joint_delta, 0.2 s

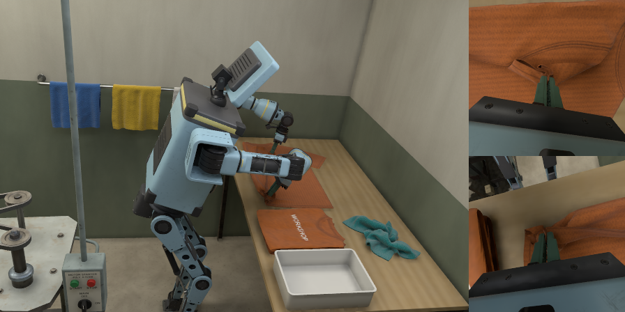R joints 102 -2 -110 68 -63 80 -117, 388 50 840, -48 -1 -88, -1 100 0, 4. L joints 97 55 -94 70 92 -87 -4, 493 457 854, -25 -1 -97, 31 95 -9, 4. Torso joints 458. Base. Camera -177 -1659 1981, 18 86 -47, 98 -15 11

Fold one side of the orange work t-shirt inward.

R490494500477502506483498 L485479501466494514476499 B500500500
